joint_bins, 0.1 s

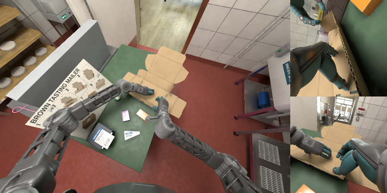R joints 14 30 -56 129 -20 -82 91, 443 -47 963, 37 31 -88, 89 -38 24, 34, tips 15 22 125, 21 71 125, 4 71 125, -12 72 122. L joints 46 32 -67 83 85 -41 -88, 576 32 874, 52 -18 -84, 30 95 -2, 96, tips 15 13 122, 21 -108 123, 4 -106 126, -13 -107 122. Torso joints 426. Base. Head 5 66. Camera 220 5 1567, 41 3 -91, 8 -100 0

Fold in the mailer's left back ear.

129 120 122 116 118 129 132 64 128 130 128 128 126 128 128 126 128 128 126 128 128 128 128 128 128 128 128 255 128 128 128 128 128 128 128 128 128 128 128 128 128 128 128 128 128 128
